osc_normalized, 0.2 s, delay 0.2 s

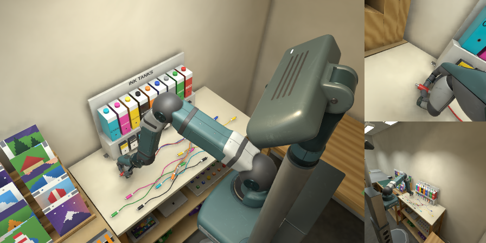R 602 161 7, 2 26 -97, 100 -9 0, 2, tips 18 33 107, 18 56 109, 6 45 62. Base. Camera -111 531 1197, 46 -50 -74, -73 -68 1

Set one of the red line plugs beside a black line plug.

[-0.050, 0.014, 0.089, 0.001, 0.001, 0.015, 1.00, 0.000, 0.000, 0.000, 0.000, 0.000, 0.000, 0.000, 0.000, 0.000, 0.000, 0.000, 0.000]
